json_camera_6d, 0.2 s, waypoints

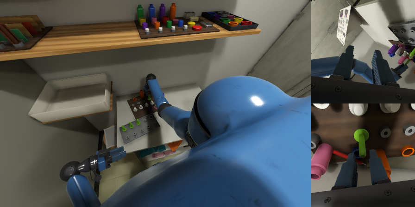R -68 -100 1004, -15 42 89, -83 44 -34, 26. L -182 267 574, 83 -12 55, -56 -22 80, 36. Base. Head -38 52. Camera 1638, 0 -61 -79
{"right": {"position": [-0.068, -0.100, 1.004], "rotation": [0.540, 0.791, -0.287, -0.829, 0.441, -0.343], "gripper": 0.026}, "left": {"position": [-0.182, 0.267, 0.574], "rotation": [-0.024, 0.969, 0.245, -0.562, -0.216, 0.798], "gripper": 0.036}, "base": [0.000, 0.000, 0.000], "head": [-0.669, 0.913]}

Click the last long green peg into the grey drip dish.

{"right": {"position": [-0.068, -0.082, 1.026], "rotation": [0.539, 0.792, -0.286, -0.830, 0.441, -0.343], "gripper": 0.026}, "left": {"position": [-0.182, 0.267, 0.573], "rotation": [-0.024, 0.969, 0.245, -0.562, -0.216, 0.798], "gripper": 0.036}, "base": [0.000, 0.000, 0.000], "head": [-0.668, 0.913]}
